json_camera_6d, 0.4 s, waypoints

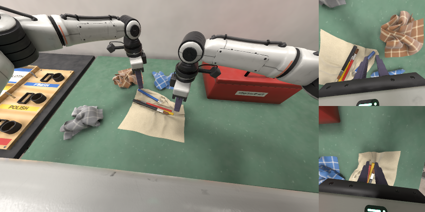R 82 1 499, -1 58 81, -30 77 -56, 20. L -102 -118 593, 0 58 81, -26 -78 56, 30. Base. Head 6 54. Camera 1275, 0 -58 -81
{"right": {"position": [0.082, 0.001, 0.499], "rotation": [0.953, 0.251, -0.172, -0.304, 0.771, -0.559], "gripper": 0.020}, "left": {"position": [-0.102, -0.118, 0.593], "rotation": [-0.966, 0.212, -0.152, -0.260, -0.784, 0.563], "gripper": 0.030}, "base": [0.000, 0.000, 0.000], "head": [0.101, 0.949]}

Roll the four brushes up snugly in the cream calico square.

{"right": {"position": [0.130, -0.007, 0.500], "rotation": [0.928, 0.303, -0.216, -0.372, 0.754, -0.542], "gripper": 0.020}, "left": {"position": [-0.091, -0.105, 0.583], "rotation": [-0.994, -0.092, 0.065, 0.112, -0.805, 0.582], "gripper": 0.033}, "base": [0.000, 0.000, 0.000], "head": [0.101, 0.949]}
